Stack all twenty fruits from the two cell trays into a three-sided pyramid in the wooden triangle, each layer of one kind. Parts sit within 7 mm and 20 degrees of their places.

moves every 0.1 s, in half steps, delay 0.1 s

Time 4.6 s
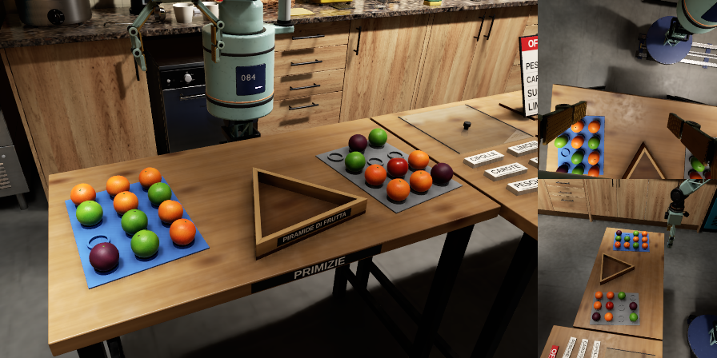C533 R447587520500600500592500539176e463415599

hold
B500495506
B500483521
B500468539
B499458549
B497459549
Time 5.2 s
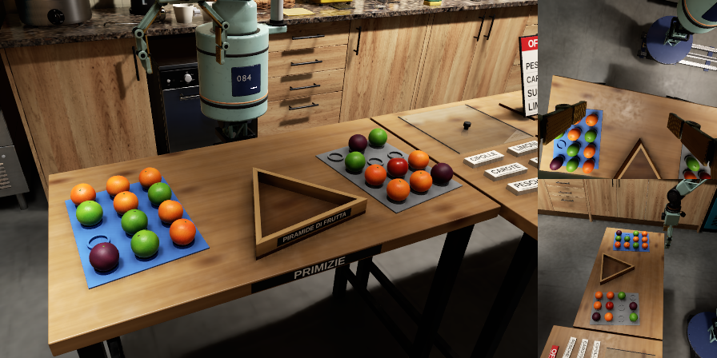C533 R452587515500600500589500546176e462415596

B497469537
B498485519
hold
hold
hold
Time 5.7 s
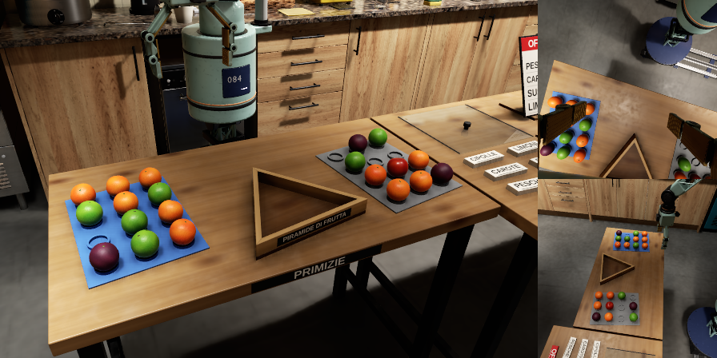C533 R457587510500600500584500554176e459415590

hold
hold
hold
R501504479500502500460
R503510454500504500460
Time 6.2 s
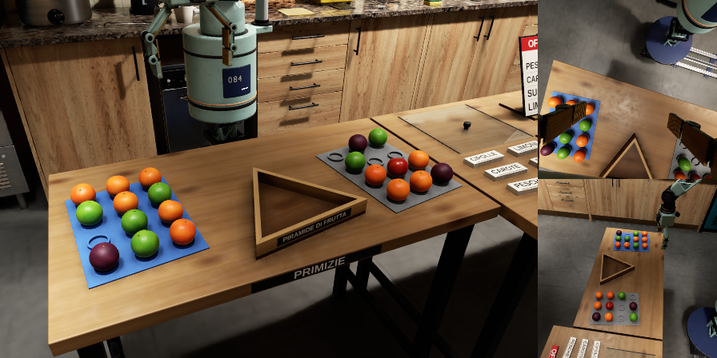C533 R457587510500600500584500554176e459415590

R503520429500510500460
R502524412500518500460
R504528402500524500460
R503532398498526499460
R502534399496526501460
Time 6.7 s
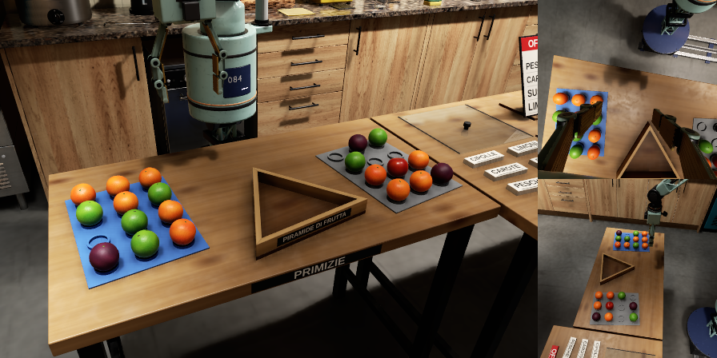C533 R458592488500600502591499540111e459426575

R503534398496528501463
R505536398496528501500
R502536399494528500500
R502538399494528500500
R502538399494528500500
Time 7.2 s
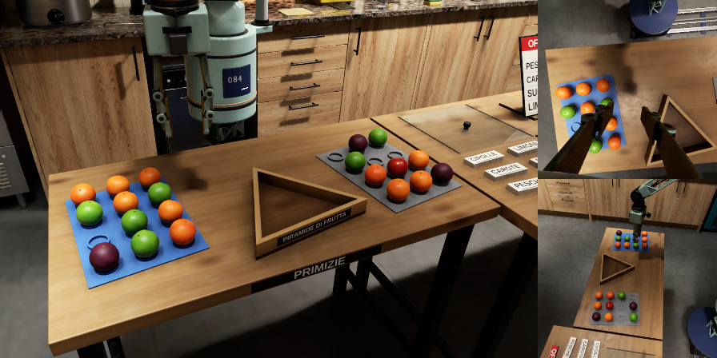C533 R459602460500600502599500515067e460444555

R504542400494526500500
R504542402494526500500
R504546402494528500500
R503550404494528500500
R503554410496524501500
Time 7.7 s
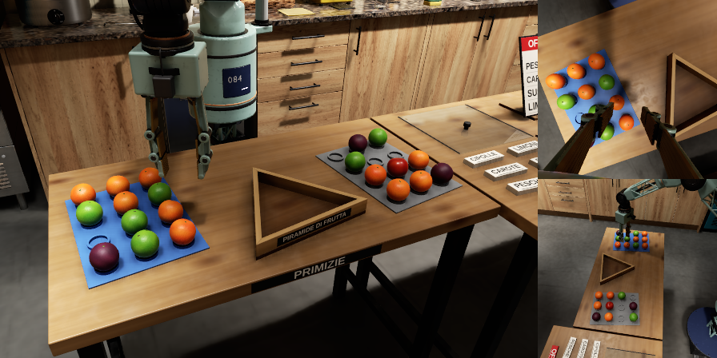C533 R459613434500600502599500489067e460467536

R502556420494518500500
R502554444494510500500
R500542468494504500500
R501524485
hold
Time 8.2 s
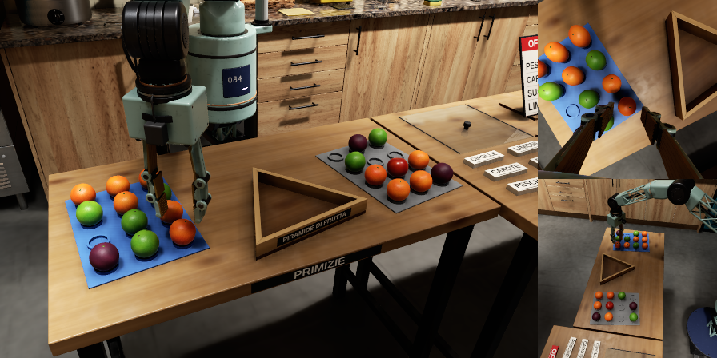C533 R460626419500600502597500478067e460490524

R500498500496500501500
hold
R500504500
R501524503
R503546505
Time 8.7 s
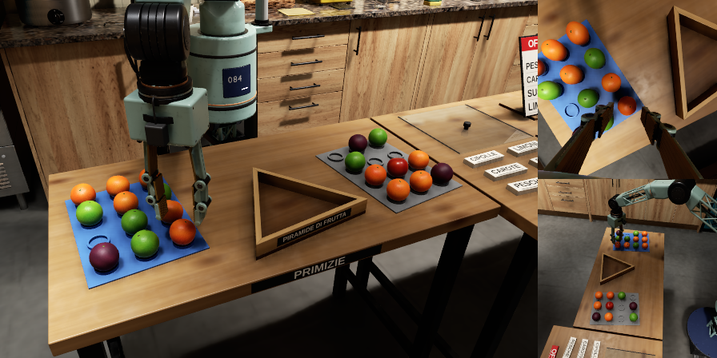C533 R460627418500600500597500478067e460490524

R501552504
R499542502
R500526500
R500516500500500500482
R500504500
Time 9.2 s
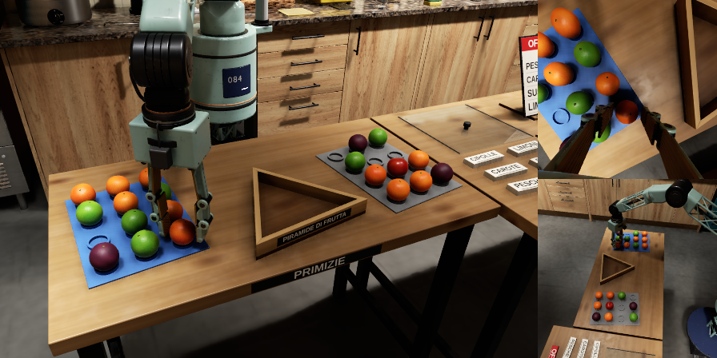C533 R460638419500600500597500478067e460496522

R501502498
hold
hold
hold
R500500500498500499497
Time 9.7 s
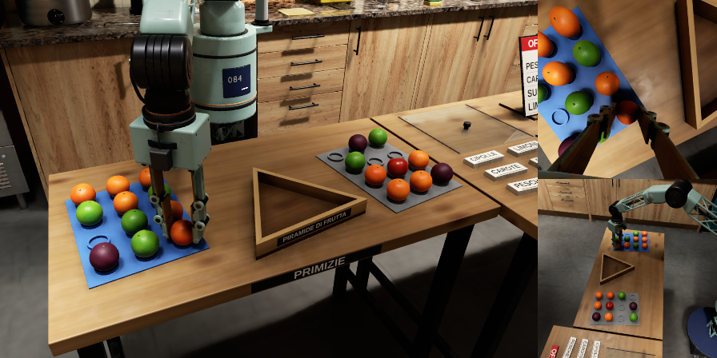C533 R460638419500600500597500478051e460496522

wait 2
R500500500
hold
R500496500
R500480500
R506460502
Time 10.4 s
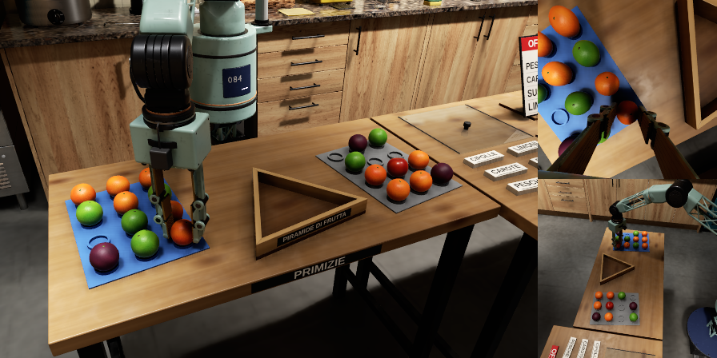C533 R460638419500600499597500478051e460495522

R527444513
R553442524502498501500
R575450534
R587464538502496501500
R590476541502494501500
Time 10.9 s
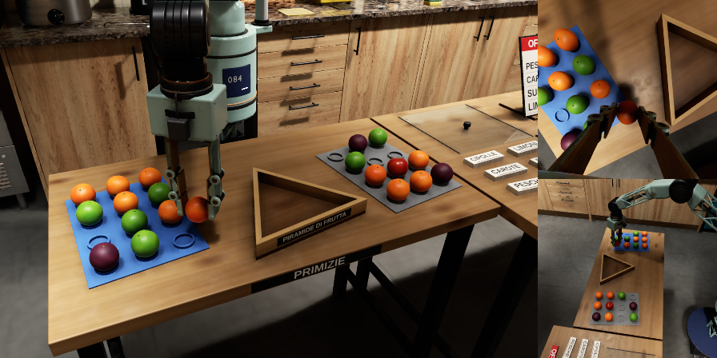C533 R470625424500600499598500478051e466483528

R592482541502494501500
R593490542503496499500
R594494540503496499500
R592502541503496499500
R592510541503494499500
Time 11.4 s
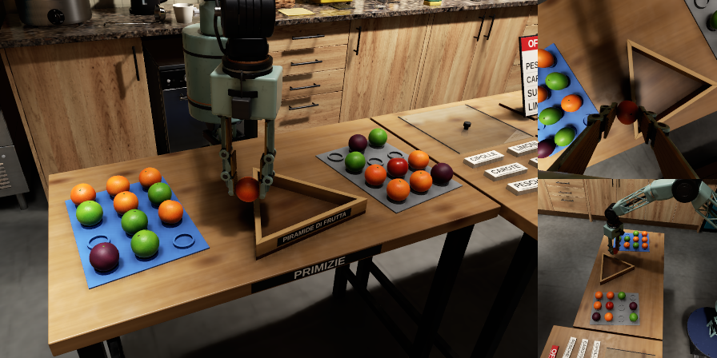C533 R496621435499600499599500483051e482473534

R587522538
R575532534503496499500
R549538523
R526534511
R509522503
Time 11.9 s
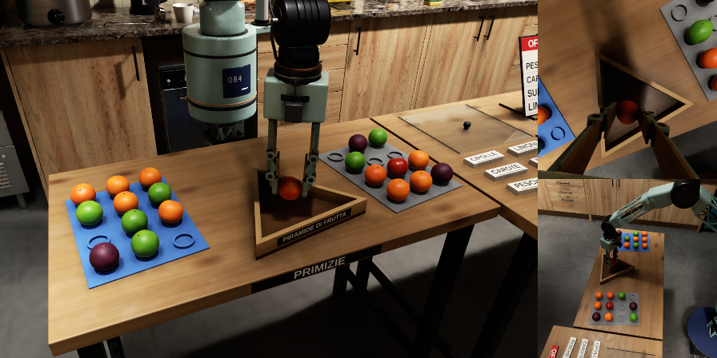C533 R517628444499600500599501487051e495473537

hold
hold
hold
R500512500
R500524500
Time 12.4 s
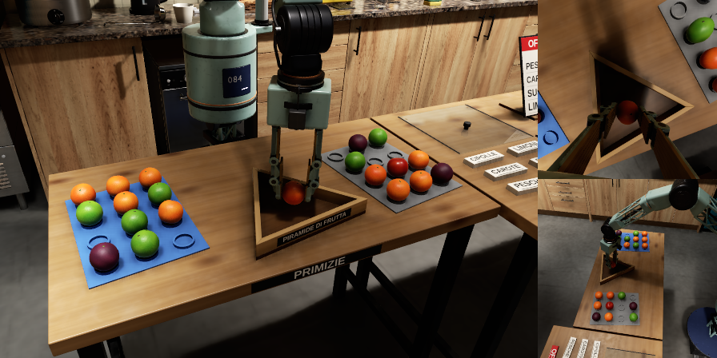C533 R518631444500600500599500487051e495475536

R500530500
R500524500498500499500
R500514500
R500508500500500500509
hold
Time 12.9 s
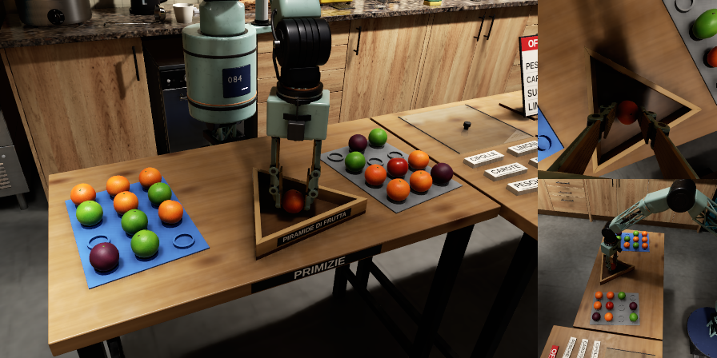C533 R518637444500600500599500487051e496478534

hold
hold
hold
hold
R499478502
R504452501500500500507
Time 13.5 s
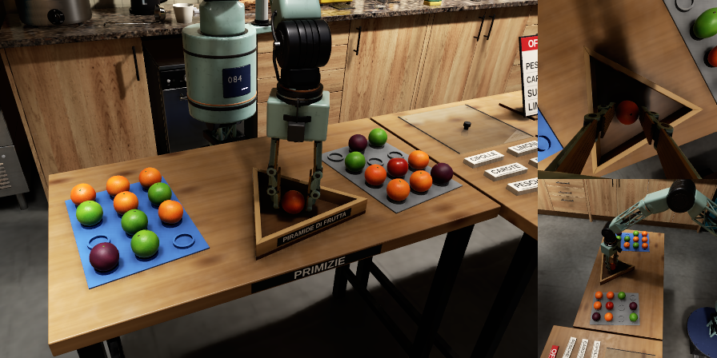C533 R518637444500600500599500487060e496477535

R523430506
R547428512
R576442519
R595458526
R606480525500498500500
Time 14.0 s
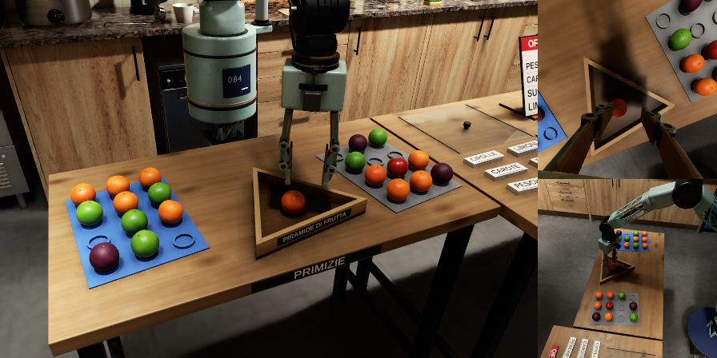C533 R527621447500600499599500487067e500469541

R606486525
R606490525
R607498526
R609506528
R605514527
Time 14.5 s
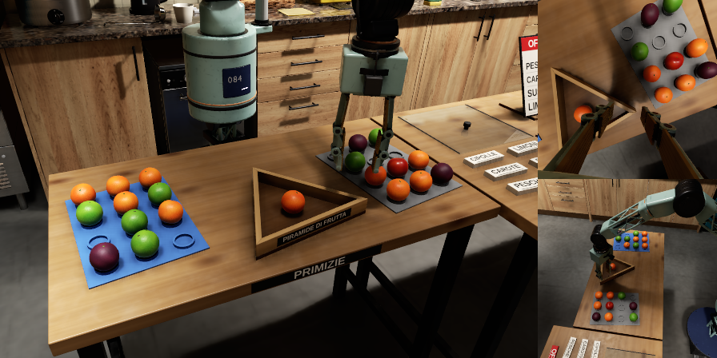C533 R556617454499600499599501487067e517470546

R599526525
R590534522
R563540515
R533538509
R512524502
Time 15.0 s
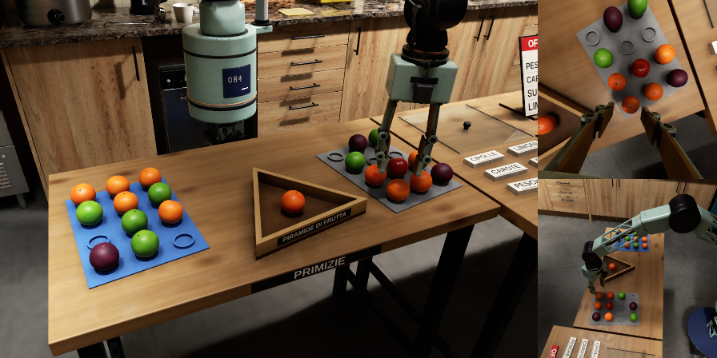C533 R581624460499600499599501487067e532479548

R502508501
hold
hold
R498524499
R496546499
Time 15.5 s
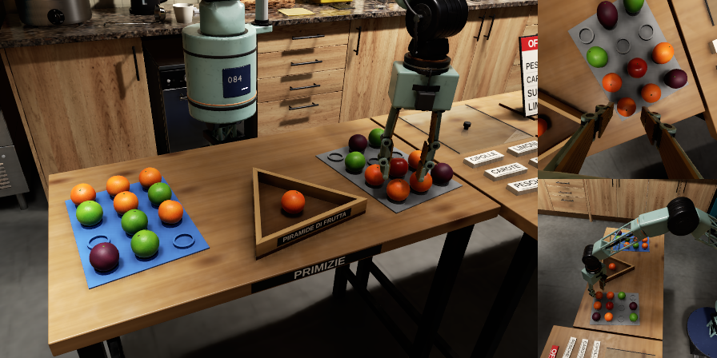C533 R583627460500600499599500487067e533481547

R498554499
R499538502
R500524500
R500516500500500500482
hold
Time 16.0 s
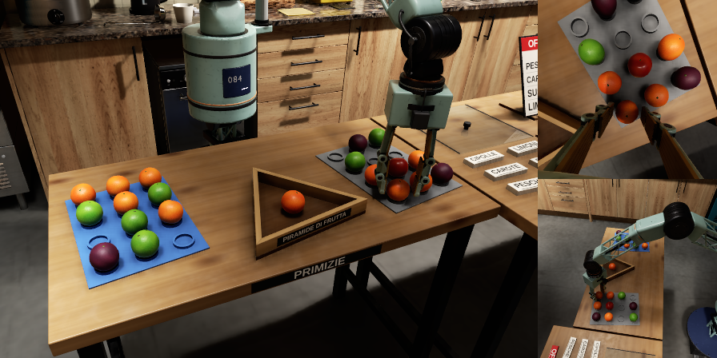C533 R582638460500600500599500487067e534486545

R500502500
hold
hold
hold
hold
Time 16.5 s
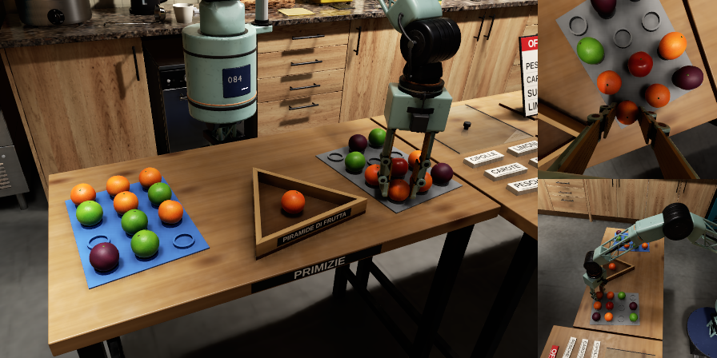C533 R582639460500600500599500487051e534487545

hold
hold
R500480500
R496460499500498500500
R476444490500492500500
R452442480502486501500
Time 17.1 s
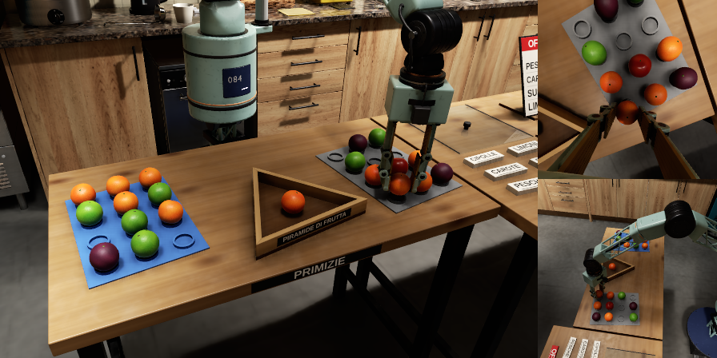C533 R582633460500600499599500489051e534484546

R434450471502478501500
R424462468500470500500
R417478466500466500500
R415484463502466501500
R415490463502466501500
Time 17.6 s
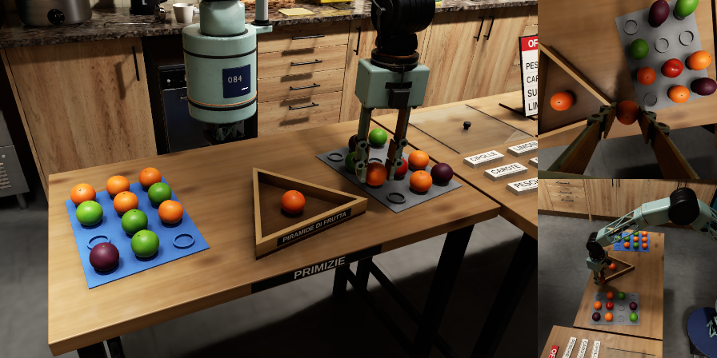C533 R562622452501600499599499514051e521476544

R413498462499466502500
R413502464499468502500
R417510464499468502500
R423524466499470502500
R432532471499474502500
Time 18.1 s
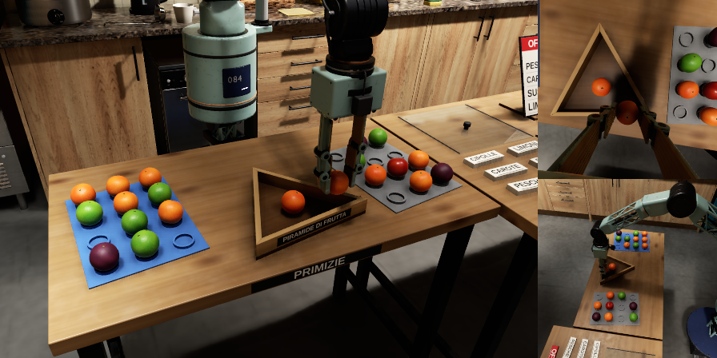C533 R539624442501600500589499545051e507477538

R454536480497484501500
R476536490497494501500
R492520497
hold
R499498502499500502500
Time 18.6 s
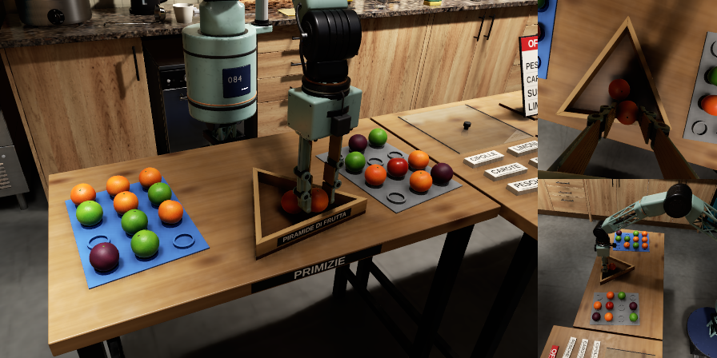C533 R530631438501600500584499554051e502483533

hold
R502502501
R502510501
R500524500
R498528499
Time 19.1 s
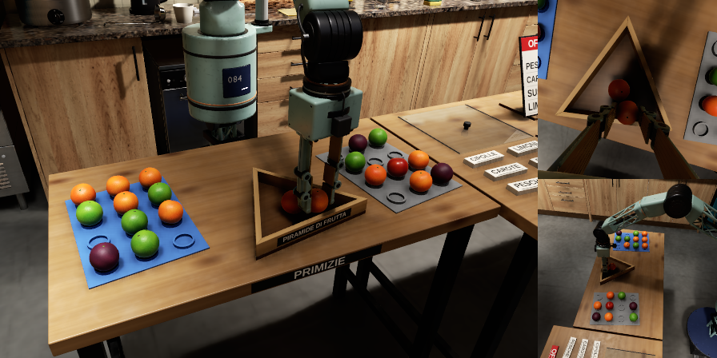C533 R530633438500600500584500554051e502483533

R500524500
R500516500
R500510500500500500509
hold
hold
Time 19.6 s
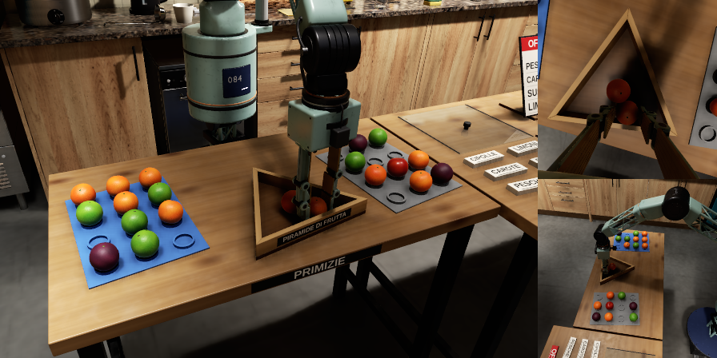C533 R530637438500600500584500554057e502486532

hold
hold
hold
R500480500
R503456503500500500507
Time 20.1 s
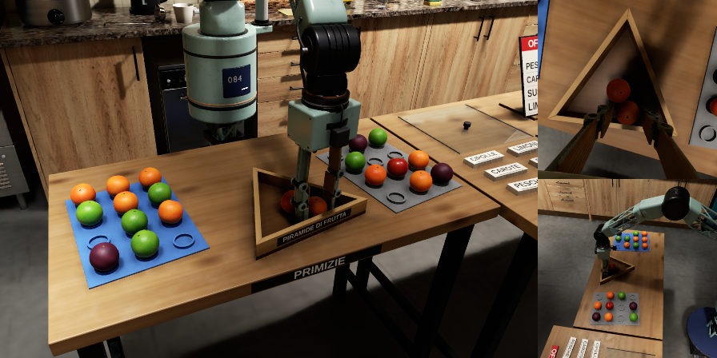C533 R530637438500600500584500554060e502486532

R513434513500504500500
R527430526500508500500
R547438543500518500500
R561454557502530501500
R570474562502534501500
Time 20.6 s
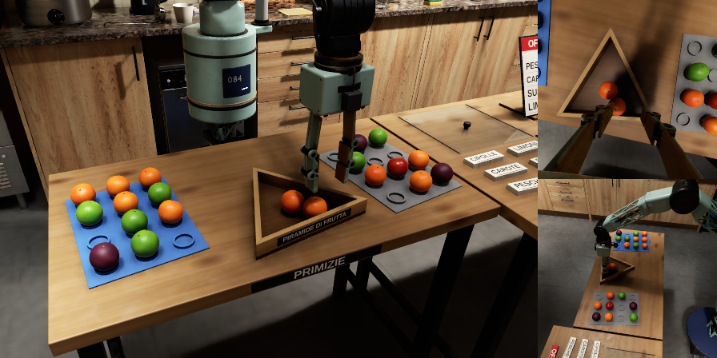C533 R537621445501600499590500545067e505474539

R571484564502536501500
R572490567502536501500
R572496567503534499500
R572504567503534499500
R571510566503534499500
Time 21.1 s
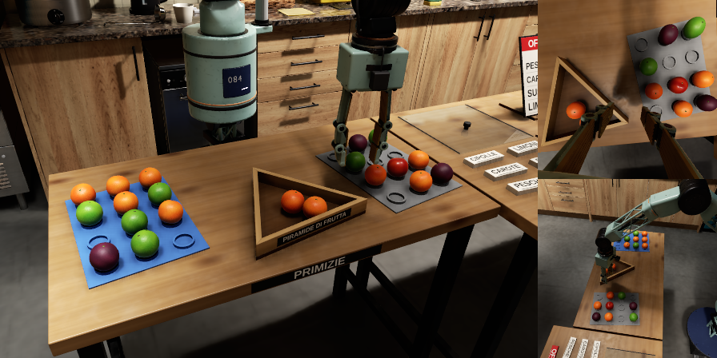C533 R557618463500600498599500512067e516464550

R567524563503532499500
R557536555504528499500
R541540535503518499500
R520536517
R506522508
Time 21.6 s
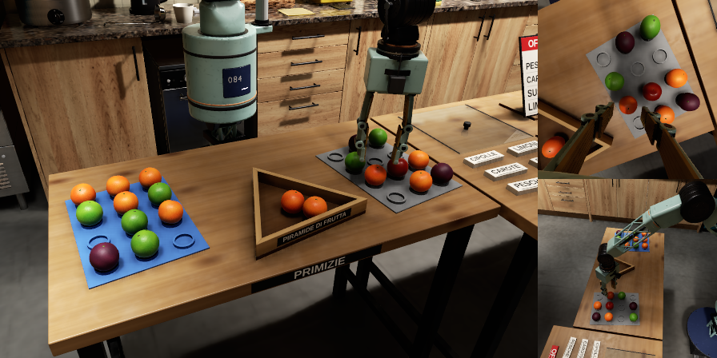C533 R573626477499600499599501488067e529465556

hold
hold
hold
R501522498
R501544498
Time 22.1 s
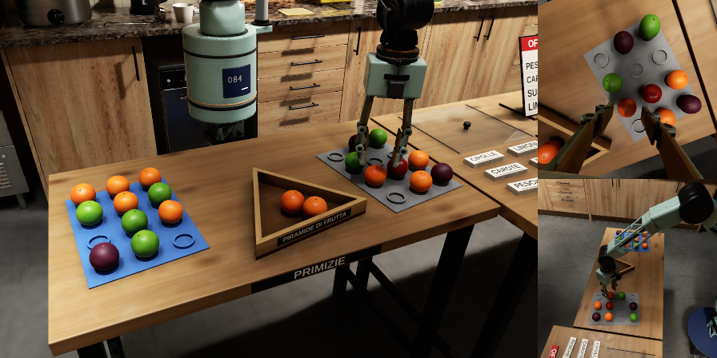C533 R573628477500600500599500488067e528465555

R501554498500502500500
R500540500
R500524500
R499514502500500500481
R499506502
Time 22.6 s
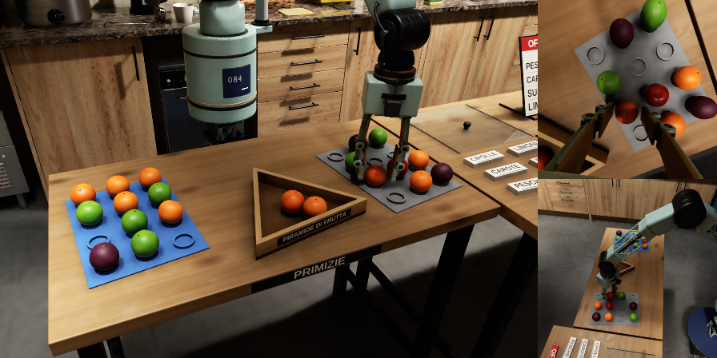C533 R573638477500600500599500487067e530472552

R500502500
hold
hold
hold
hold
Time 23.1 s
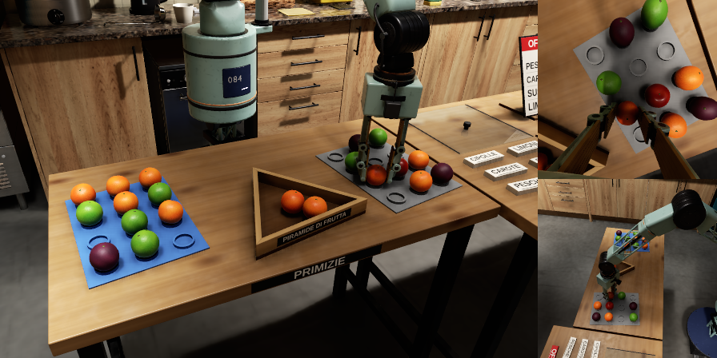C533 R573639477500600500599500487050e531473551

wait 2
R500480500
R495458496
R475440485500504500500
R454440474500510500500
R434448463501516498500
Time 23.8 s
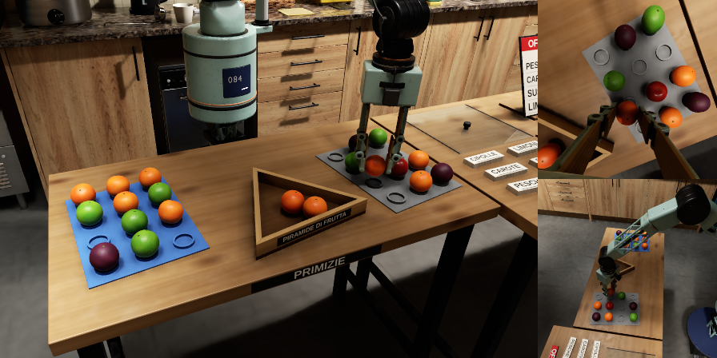C533 R568628474500600499599500484050e525466553

R422462455503518499500
R414478448502520501500
R414488450501520503500
R414496450499522502500
R414508448499522502500
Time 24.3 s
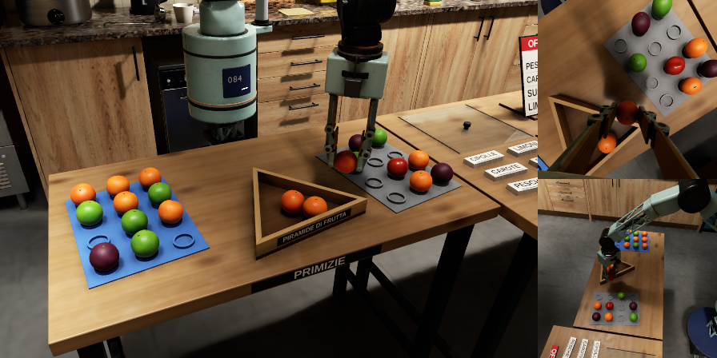C533 R545622461501600500594500465050e510464547

R419522454499520502500
R431534460497516501500
R454540474497510501500
R477536486
R493522496
